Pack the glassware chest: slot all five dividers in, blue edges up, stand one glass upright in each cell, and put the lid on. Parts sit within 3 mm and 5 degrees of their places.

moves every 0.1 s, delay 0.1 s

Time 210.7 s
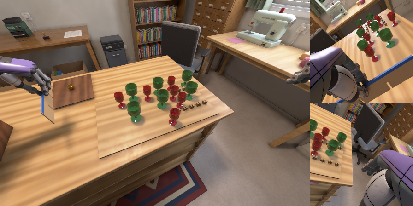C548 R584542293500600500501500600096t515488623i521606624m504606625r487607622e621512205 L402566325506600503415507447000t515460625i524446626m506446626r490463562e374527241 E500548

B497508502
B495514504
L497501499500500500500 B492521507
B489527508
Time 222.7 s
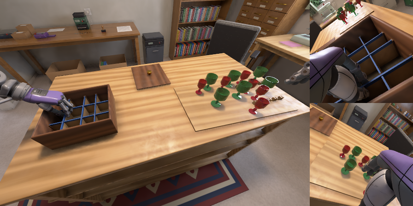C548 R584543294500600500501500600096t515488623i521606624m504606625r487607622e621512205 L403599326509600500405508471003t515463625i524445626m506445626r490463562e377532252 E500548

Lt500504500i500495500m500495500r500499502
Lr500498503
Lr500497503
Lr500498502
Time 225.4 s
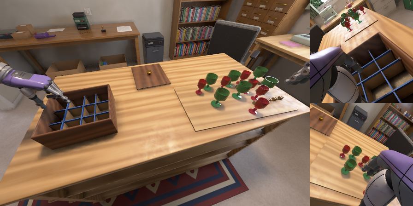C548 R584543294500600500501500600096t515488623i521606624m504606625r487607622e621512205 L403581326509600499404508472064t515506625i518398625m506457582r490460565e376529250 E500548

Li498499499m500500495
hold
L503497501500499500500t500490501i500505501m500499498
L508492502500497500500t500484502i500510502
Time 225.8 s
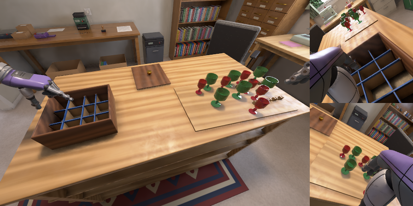C548 R584543294500600500501500600096t515488623i521606624m504606625r487607622e621512205 L403581326509600499404508472071t515512623i515395624m506457575r490460565e376529250 E500548

L518490506500494500500t500485501i500515502
L533494511500490501500t500488500i500515501
L547497516500486501500t500489500i500512500e501495506
L556500519500483501500t499494500i499510500e504494513
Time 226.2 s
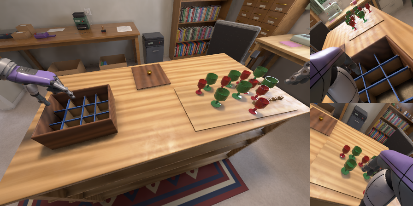C548 R584543294500600500501500600096t515488623i521606624m504606625r487607622e621512205 L410578328508600500407507464047t516495625i515410626m506457574r490460565e376528250 E500548

L562500521500481501500t500494500i500504500e507492520
L563501521500481502500t500497500i500504500e511491526
L564501522500480501500e514488532
L564502522500480501500i500504500m500500499r500499500e521486538
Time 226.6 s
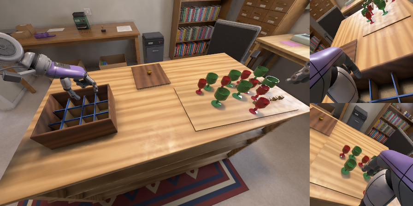C548 R584542293500600500501500600096t515488623i521606624m504606625r487607622e621512205 L438577337505600501421504439034t515487625i515419626m506457574r490460565e381523261 E500548

L563501521500481501500i500501500m500499500r500499501e527482541
L564501522500480501500t500498500i500503500m500500499
L564501522500480502500t500499500i500499500m500500501
L563501522500480502500
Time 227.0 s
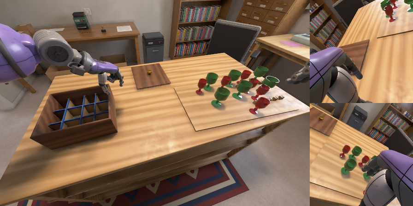C548 R584542293500600500501500600096t515488623i521606624m504606625r487607622e621512205 L464578346503600501441503419031t515486625i515422626m506456574r490459566e395516280 E500548

L563501523500480501500e556489544
L562501522500480501500e560493539
L559501521500481501500e564496534
L551502518500484501500m500500499e557501525
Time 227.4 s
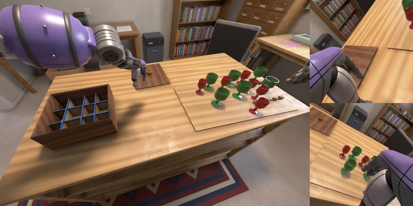C548 R584542293500600500501500600096t515488623i521606624m504606625r487607622e621512205 L490578354501600500465501406032t515485625i515421626m506457575r490459566e420513296 E500548

L542500515500487501500e549500517
L528500510500491500500
L515501505500495500500
L505501502
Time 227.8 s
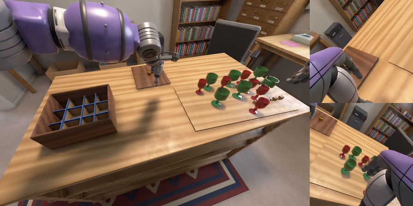C548 R584542294500600500501500600096t515488623i521606624m504606625r487607622e621512205 L505579360500600500482500402032t515485625i515421626m506456574r490459566e435514301 E500548

L501500501
hold
hold
B500499500
B501495500
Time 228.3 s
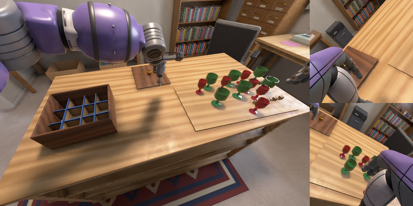C548 R584542293500600500501500600096t515488623i521606624m504606625r487607622e621512205 L506579360500600500482500402032t515485625i515421626m506456574r490459566e436514301 E500548

B502490500
B504485500
B505480501
B506476501
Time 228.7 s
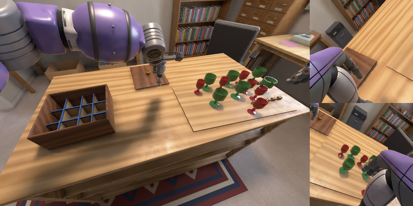C548 R584542293500600500501500600096t515488623i521606624m504606625r487607622e622512206 L506579360500600500482500402032t515485625i515421626m506456574r490459566e437514302 E500548

B507473501
B508469500
B508466500
B508464501
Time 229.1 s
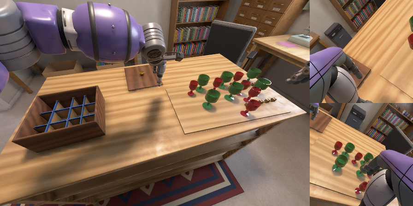C548 R584542293500600500501500600096t515488623i521606624m504606625r487607622e623512206 L506579360500600500482500402032t515485625i515421626m506456574r490459566e438514302 E500548

B509462501
B509462501
B509462501
B509462501
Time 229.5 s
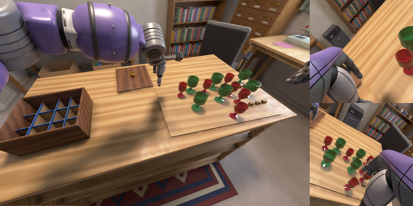C548 R584542293500600500501500600096t515488623i521606624m504606625r487607622e623512206 L506579360500600500482500402032t515485625i515421626m506456574r490459566e438514302 E500548

B509463501
B509465500
B508468500
B507471501
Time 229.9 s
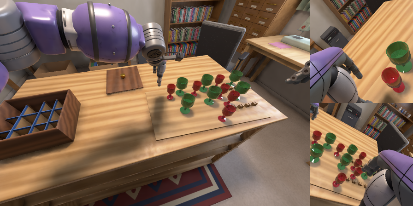C548 R584542293500600500501500600096t515488623i521606624m504606625r487607622e622512206 L506579360500600500482500402032t515485625i515421626m506456574r490459566e437514302 E500548

B506476501
B505480501
B504484500
B502489500
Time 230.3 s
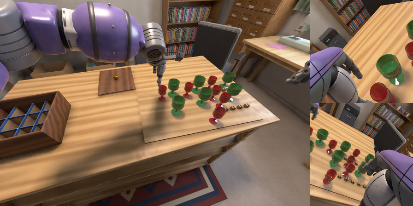C548 R584542293500600500501500600096t515488623i521606624m504606625r487607622e621512206 L506579360500600500482500402032t515485625i515421626m506456574r490459566e436514302 E500548

B501494500
hold
hold
hold
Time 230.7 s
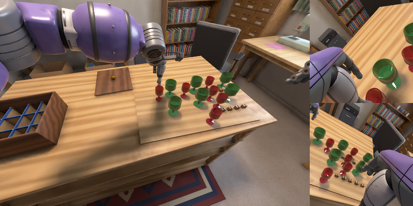C548 R584542294500600500501500600096t515488623i521606624m504606625r487607622e621512205 L506579360500600500482500402032t515485625i515421626m506456574r490459566e436514301 E500548

hold
hold
E508500
E531500
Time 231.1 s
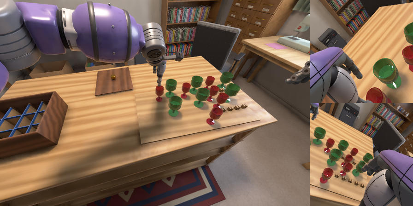C548 R584542293500600500501500600096t515488623i521606624m504606625r487607622e621512205 L506579360500600500482500402032t515485625i515421626m506456574r490459566e436514301 E500548

E559500
E576500
E572500
hold
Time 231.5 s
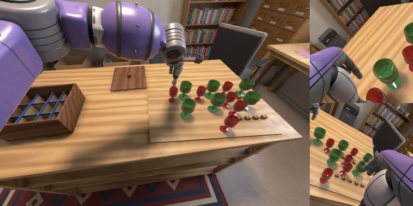C548 R596542273500600500523500597096t515488623i521606624m504606625r487607622e612512179 L535579355500600500461500408032t515485625i515421626m506456574r490459566e453514314 E513548

hold
hold
hold
hold
